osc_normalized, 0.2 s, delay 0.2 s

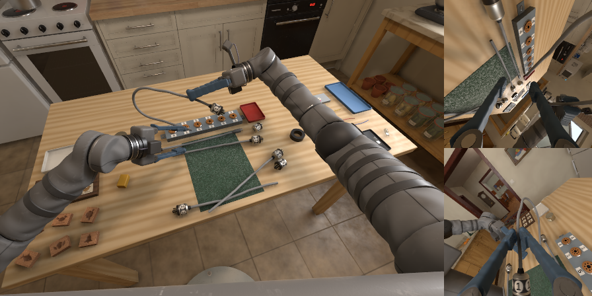R 600 66 234, -34 93 -17, 83 20 -52, 6. L 517 113 123, 60 -56 -58, 64 -10 76, 54. Camera 95 -3 619, 61 -3 -79, -4 -100 0

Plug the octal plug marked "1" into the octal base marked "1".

[0.000, 0.000, 0.000, 0.000, 0.000, 0.000, 1.00, 0.041, -0.029, 0.035, 0.078, -0.186, -0.107, 0.14]
